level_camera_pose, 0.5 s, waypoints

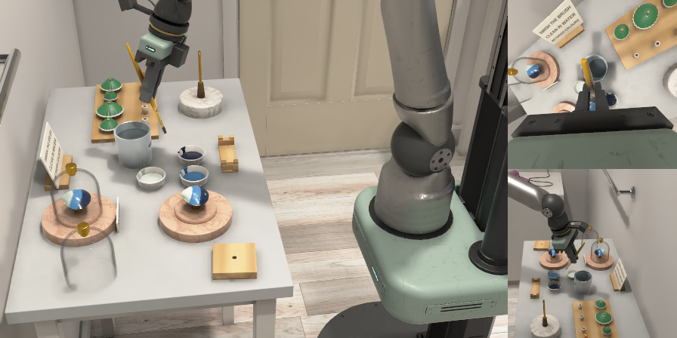R -189 628 1125, -32 94 -10, 28 19 94, 8. Camera 777, 1 58 82, 100 -1 0
R453657531468594490528519594008

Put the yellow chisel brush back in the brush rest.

R467664531494595468566527570000
